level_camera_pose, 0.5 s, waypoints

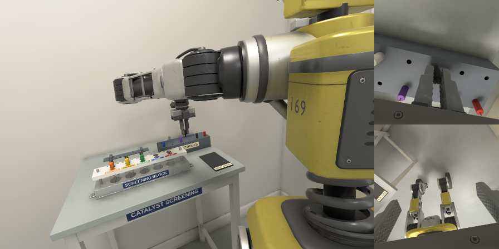R 434 -23 638, 0 100 0, 99 0 -17, 110. L -39 263 798, 0 100 0, 92 0 38, 11. Base. Camera 346, -3 27 96, 99 11 0
R609494409500600500599500483110 L490566449500600500592500538011 B500500500

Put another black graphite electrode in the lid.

L486544440500600500592500538008
